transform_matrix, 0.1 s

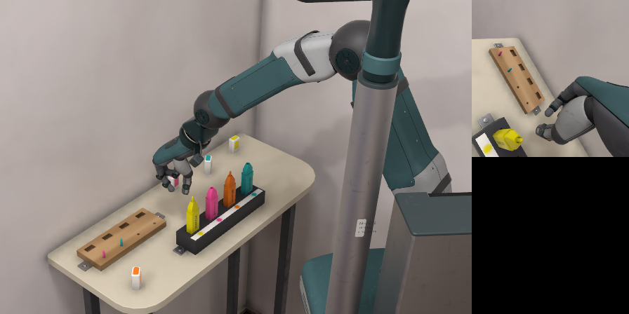R 404 420 118, 4 -18 -98, 48 86 -14, 8, tips 15 30 125, 15 64 125, 6 43 74. Base. Camera -905 455 1083, 82 -10 -56, -10 -99 3
matrix: -0.875 0.483 0.035 0.404 0.470 0.865 -0.177 0.420 -0.116 -0.138 -0.984 0.118; gripper: 0.008; thumb: 0.015 0.030 0.125; index: 0.015 0.064 0.125; middle: 0.006 0.043 0.074
base: 0.000 0.000 0.000

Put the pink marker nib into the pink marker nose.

matrix: -0.942 0.294 0.162 0.366 0.276 0.953 -0.125 0.478 -0.191 -0.073 -0.979 0.102
